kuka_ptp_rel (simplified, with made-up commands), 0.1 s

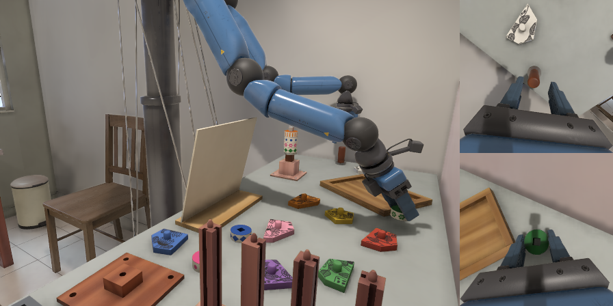R joints 21 25 50 28 -49 128, 651 -353 48, 55 17 -82, 29 -96 0, 46. L joints -2 25 67 2 -91 105, 588 188 103, 1 -3 -100, -98 -21 0, 52. Torso joints 803. Base. Camera 380 -1071 346, -20 95 -24, 98 21 0

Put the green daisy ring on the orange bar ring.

R: PTP_REL {A1 -0.71, A2 1.75, A3 -1.50, A4 0.79, A5 -1.17, A6 -2.09}
R: GRIP(36.0)
